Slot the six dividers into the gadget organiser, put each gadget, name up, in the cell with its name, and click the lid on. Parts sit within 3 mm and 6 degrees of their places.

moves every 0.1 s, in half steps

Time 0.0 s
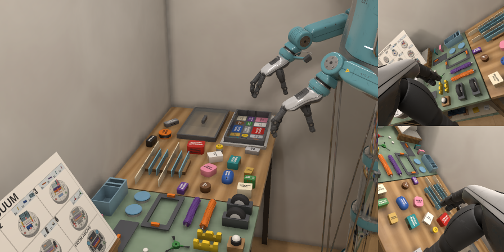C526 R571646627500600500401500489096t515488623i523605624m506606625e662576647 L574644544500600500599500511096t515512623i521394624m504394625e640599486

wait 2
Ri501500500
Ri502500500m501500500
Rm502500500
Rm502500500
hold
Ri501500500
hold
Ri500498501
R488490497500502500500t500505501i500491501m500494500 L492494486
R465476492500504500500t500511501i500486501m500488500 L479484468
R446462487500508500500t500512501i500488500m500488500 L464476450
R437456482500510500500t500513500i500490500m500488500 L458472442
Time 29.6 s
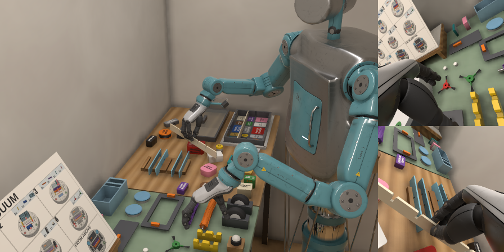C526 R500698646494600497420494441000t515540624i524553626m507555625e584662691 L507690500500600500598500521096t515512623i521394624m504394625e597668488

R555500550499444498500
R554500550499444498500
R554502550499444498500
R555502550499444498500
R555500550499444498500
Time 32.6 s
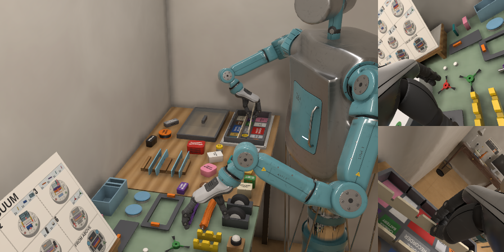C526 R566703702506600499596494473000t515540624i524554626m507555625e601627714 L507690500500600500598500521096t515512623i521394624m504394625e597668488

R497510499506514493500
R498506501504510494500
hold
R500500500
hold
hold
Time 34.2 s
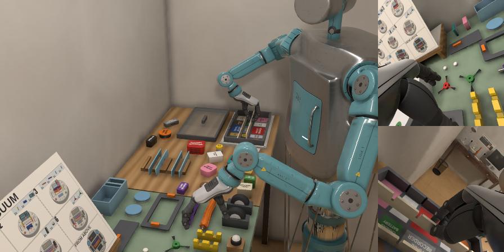C526 R566706702509600501594492467000t515540624i524554626m507555625e598628714 L507690500500600500598500521096t515512623i521394624m504394625e597668488

R503504501496502502500
hold
R501502502497502499500
R500502500497500499500
hold
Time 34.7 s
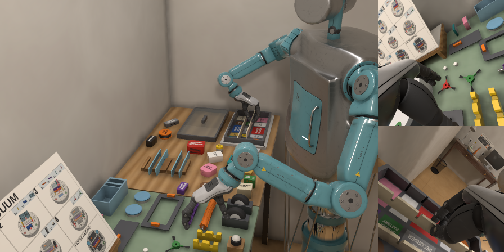C526 R566707702509600498594491466000t515540624i524554626m507555625e598628713 L507690500500600500598500521096t515512623i521394624m504394625e597668488

hold
hold
R498510501
R498520501
R500524500502500499500
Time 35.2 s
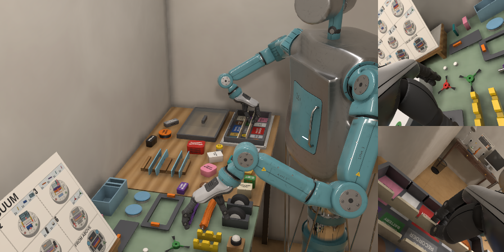C526 R566709702509600498594491466000t515540624i524554626m507555625e597629713 L507690500500600500598500521096t515512623i521394624m504394625e597668488

R500524500
R500520500
R500514500
hold
hold
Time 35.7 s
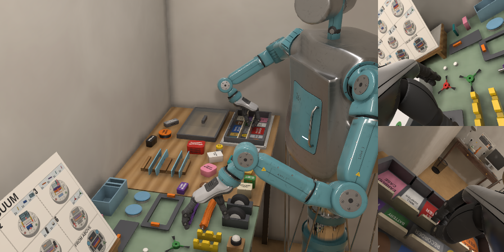C526 R566713702509600499594491466000t515540624i524554626m507555625e595631713 L507690500500600500598500521096t515512623i521394624m504394625e597668488

Rt502508497i499496498m499496498
Rt501503499i500499499m500499499
Rt500499500i500501500m500501500
Rt500499500i500501500m500501500
Rt500498500i500502500m500502500
Rt500498500i500502500m500503500
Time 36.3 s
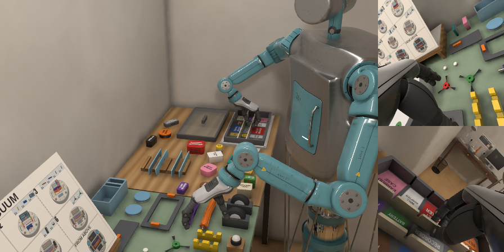C526 R566713702509600499594491466004t515538624i525556626m506557625e595631713 L507690500500600500598500521096t515512623i521394624m504394625e597668488

Rt500494500i500507500m500506500
Rt500489500i499511500m500510500
Rt500489500i499511500m500509500
hold
hold
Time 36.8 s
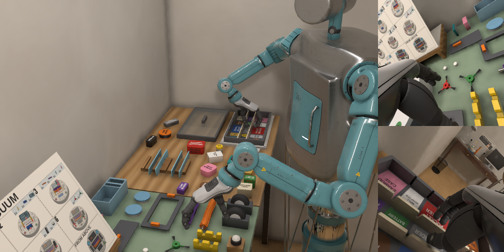C526 R566713702509600499594491466026t515526624i524568626m506568625e595631713 L507690500500600500598500521096t515512623i521394624m504394625e597668488

hold
R499496498
R497474497500508500500
R490452493500518500500
R478450481500534500500
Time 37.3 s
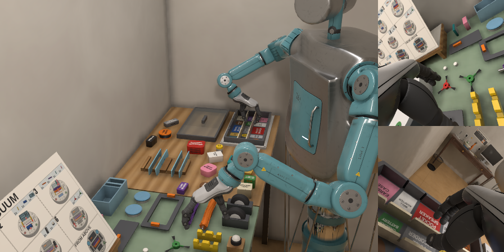C526 R564707701509600498590492458028t515525624i524569626m506568625e597629713 L507690500500600500598500521096t515512623i521394624m504394625e597668488

R466460469500546500500e506502499
R455474463498552501500e497508497
R451484461498554501500e496514495
R451492459500554500500e497518493
R452496456500554500500e499520492
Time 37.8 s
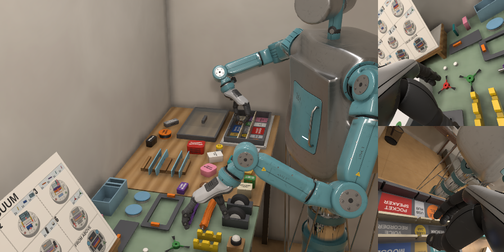C526 R552701691507600495560492421028t515525624i524569626m506568625e597632712 L507690500500600500598500521096t515512623i521394624m504394625e597668488

R452500456501554502500e503520492
R451502459499554503500
R451500459499554503500
R450500457498554501500
R450500457501554502500
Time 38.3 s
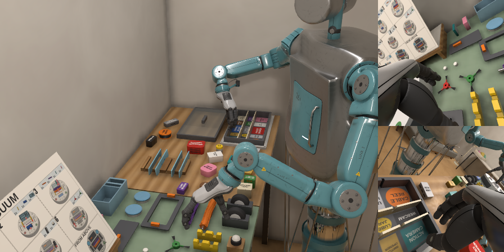C526 R540701680503600493520492402028t515525624i524569626m506568625e598638710 L507690500500600500598500521096t515512623i521394624m504394625e597668488

R452500456501554502500
R452500456501552502500
R451500459499552503500
R452500458499554503500e507514492
R452500456500554500500
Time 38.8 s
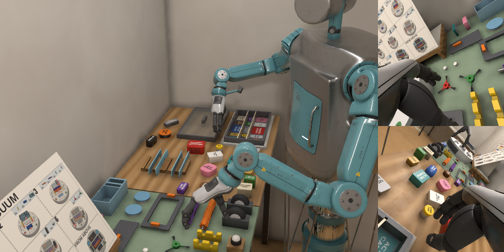C526 R526701668499600493467493406028t515525624i524569626m506568625e600643707 L507690500500600500598500521096t515512623i521394624m504394625e597668488

R452500456500554500500
R452500456501554502500
R452502456501554502500
R452500456501554502500
R452500456501552502500e485548467
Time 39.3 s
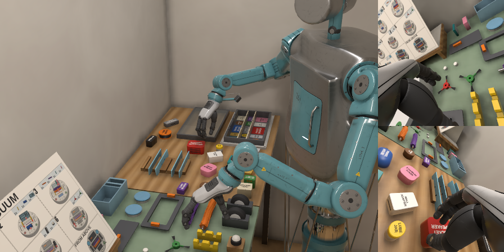C526 R513701657496600495426494433028t515525624i524569626m506568625e597647704 L507690500500600500598500521096t515512623i521394624m504394625e597668488

R452500456501552502500e482564451
R449500455501554502500
R449500455501554502500
R450500457500554500500
R450500457502554499500
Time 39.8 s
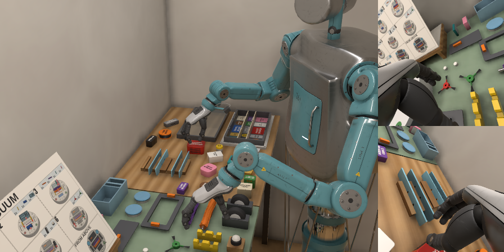C526 R499701645494600498403494475028t515525624i524569626m506568625e590665688 L507690500500600500598500521096t515512623i521394624m504394625e597668488

R450502457502554499500
R452502456503554501500
R452504458501554502500
R455506459500548500500
R465518467502530499500
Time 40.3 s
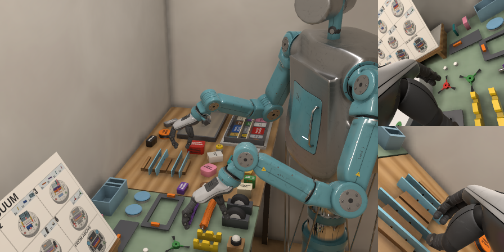C526 R486702634494600500402494521028t515525624i524569626m506568625e577676662 L507690500500600500598500521096t515512623i521394624m504394625e597668488

R478526479
R490520492
hold
hold
hold
R501512502t500506500i500494500m500496500
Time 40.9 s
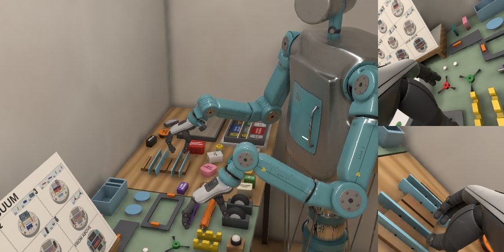C526 R484706632494600502403494522028t515525624i524569626m506568625e575677657 L507690500500600500598500521096t515512623i521394624m504394625e597668488

R501524502500502500500
R500530500i500494500m500496500
R500528500t500504500i500494500m500495500
R500524500t500504500i500494500
R500520500t500504500i500494500m500495500
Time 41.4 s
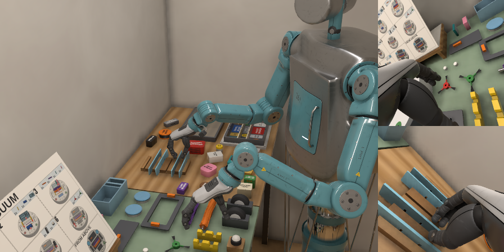C526 R484712633494600502403494523013t515533624i524559626m506562625e577677657 L507690500500600500598500521096t515512623i521394624m504394625e597668488

R500512500t500504500i500494499m500495500
Rt500504500i500493499m500495500
Rt500505500m500495500
Rt500505500i500499500m500495500
Rt500500499i500501500m500495500
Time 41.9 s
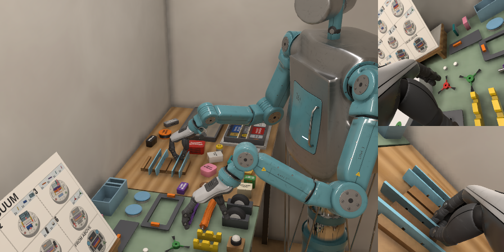C526 R484714632494600502403494523001t515537625i524553626m506554625e577677656 L507690500500600500598500521096t515512623i521394624m504394625e597668488

Rt500504498i499497499m500500499
Rt501508497i499495498m500499498
R500498500t501512497i498493498m499497498
R500484500t501511497
R500468500m500496498
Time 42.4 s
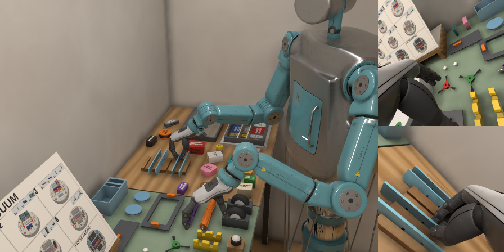C526 R484713632494600502403494523000t515539624i524553626m506554625e577677656 L507690500500600500598500521096t515512623i521394624m504394625e597668488

R501452502
R504444509500504500500
R516446536500516500500
R532456565500530500500
R541472585500536500500
